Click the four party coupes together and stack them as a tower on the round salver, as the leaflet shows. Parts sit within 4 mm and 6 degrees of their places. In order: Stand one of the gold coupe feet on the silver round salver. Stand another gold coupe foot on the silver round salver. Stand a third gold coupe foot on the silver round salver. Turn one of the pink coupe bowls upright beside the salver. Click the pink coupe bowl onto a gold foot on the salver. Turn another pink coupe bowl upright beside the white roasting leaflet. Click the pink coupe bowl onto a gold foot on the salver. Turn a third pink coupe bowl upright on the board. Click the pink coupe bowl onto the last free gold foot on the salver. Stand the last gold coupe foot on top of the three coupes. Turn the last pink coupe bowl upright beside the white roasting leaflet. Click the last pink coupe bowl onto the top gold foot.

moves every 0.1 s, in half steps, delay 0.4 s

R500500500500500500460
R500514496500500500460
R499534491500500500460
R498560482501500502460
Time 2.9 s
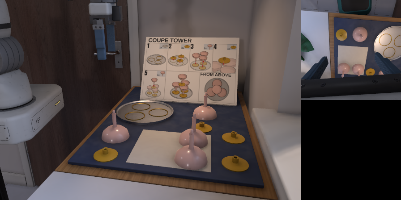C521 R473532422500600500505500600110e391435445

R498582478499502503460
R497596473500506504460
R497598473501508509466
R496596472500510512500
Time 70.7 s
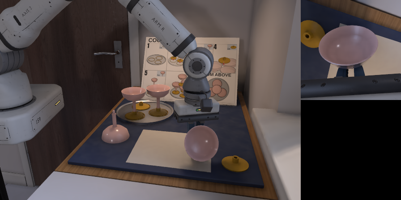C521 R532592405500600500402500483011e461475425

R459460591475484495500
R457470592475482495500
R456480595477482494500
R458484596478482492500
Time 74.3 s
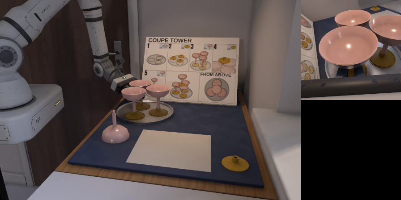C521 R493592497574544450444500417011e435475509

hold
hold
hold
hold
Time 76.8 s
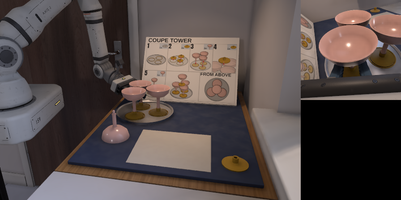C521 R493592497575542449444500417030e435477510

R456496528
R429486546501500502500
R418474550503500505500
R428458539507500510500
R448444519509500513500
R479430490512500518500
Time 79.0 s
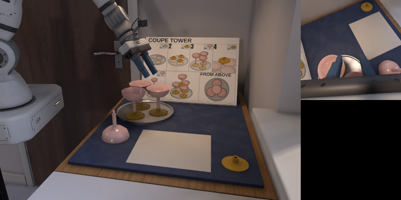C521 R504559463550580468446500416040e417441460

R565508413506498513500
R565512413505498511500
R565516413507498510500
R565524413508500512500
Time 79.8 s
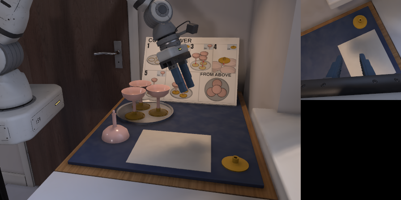C521 R531561426536591478447500415040e437450444

R551574436
R542580451
R534578464
R524564478
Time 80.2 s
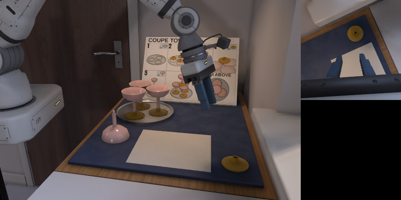C521 R544568409530594482448500415040e450461434

R516548487
R508524495
hold
hold
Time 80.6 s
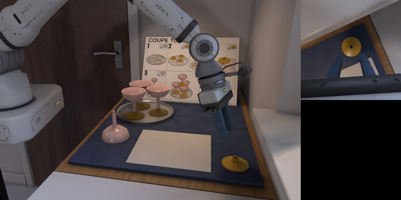C521 R553584398529594482448500415040e462475427

hold
hold
R503512498
R509524496
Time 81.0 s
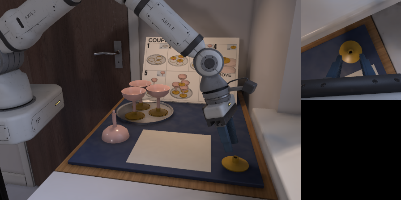C521 R555591396530594482448500415040e465480426

R513536494501500502500
R513536494501498502488
R510532493
R507524496
R505512497
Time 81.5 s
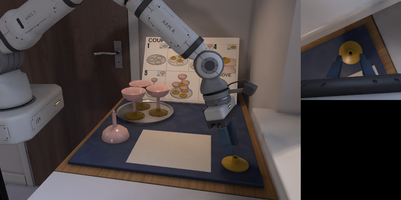C521 R556593396530594482448500415040e466482425

hold
hold
R498500501500500500485
hold
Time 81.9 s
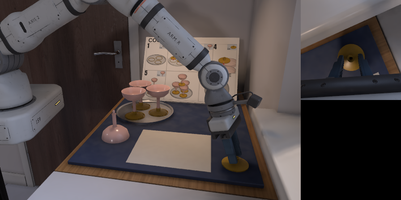C521 R558599395529594483449500414028e469488424

hold
R500498500500500500495
hold
hold
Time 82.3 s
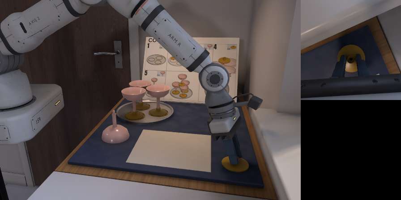C521 R559600395529594483449500414019e470488424

hold
R496478505
R490454514500502500500
R475432535
R459428558500504500500
R447438577
R439452587498504501500
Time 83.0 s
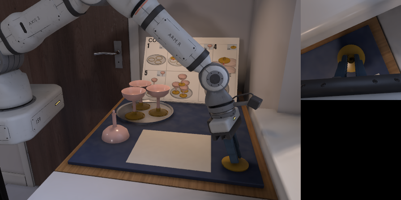C521 R558599395529594483449500414015e469488424

R435464592498504501500
R434468593501504502500
R434470593501504502500
R434472593501504502500
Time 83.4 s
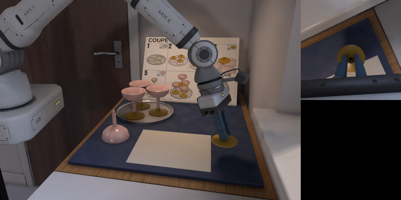C521 R551586405529594482447500415015e461474431

R435472594500504500500
R435472594500504500500
R434472593501504502500
R435472592501506502500
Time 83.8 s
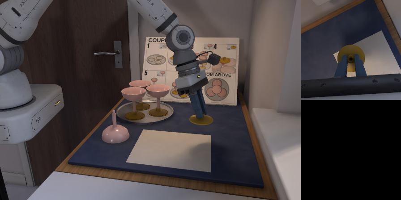C521 R538579424528594481444500417015e452462441

R436472593
R435472594500504500500
R434472593500504500500
R434474593501504502500
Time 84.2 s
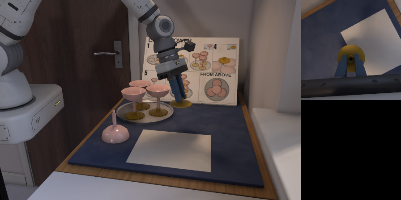C521 R525573443528594480442500418015e441453451

R435482594501504502500
R436490593501504502500
R447506577
R462520555501502502500
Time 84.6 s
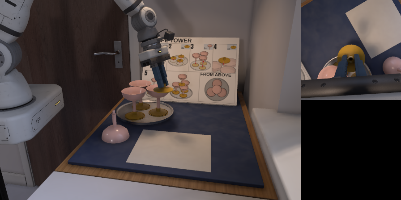C521 R511567462528594479439500420015e430447459

R479530530
R491530515500502500500
R496520505
hold
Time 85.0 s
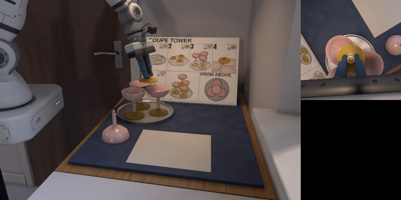C521 R499565480527594478438500422015e423444465

hold
hold
R499502498
R499506498503500501500
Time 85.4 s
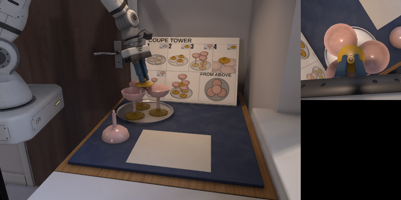C521 R496570485526594478437499423015e425446469

R499510498
R502508499
R500506500
R500502500500500500511
hold
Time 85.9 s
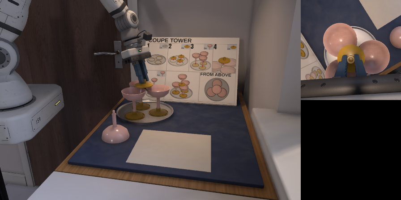C521 R496571484526594478437500423015e425446469

R500500500
hold
hold
hold
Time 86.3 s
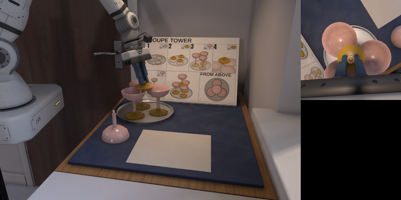C521 R496573484526594479437500423015e426447469

R498482494503502505513
R495464484510506512500
R487454461521512522500
R477458439529516531500
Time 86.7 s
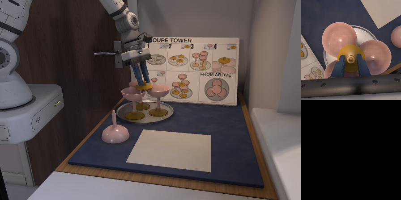C521 R496573484526594479437500423026e426447469

R472468420536518537500
R470480412538518537500
R469490408540518536500
R469496408541518533500
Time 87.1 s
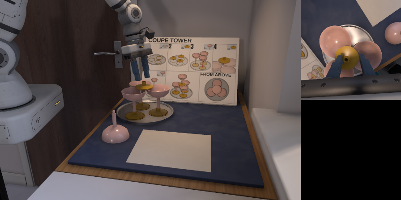C521 R494566479515598487432501427039e423444464

R471504407542518532500
R471512407542520532500
R471528407541518531500
R472540409542518528500
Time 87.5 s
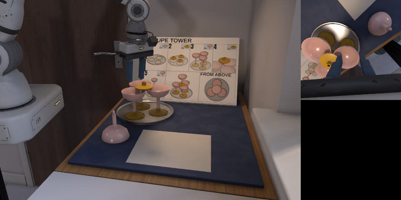C521 R488562461489598514423501436039e423443451

R473556417542516525500
R474564426540516522500
R476566449534514519500
R477560472529512515500
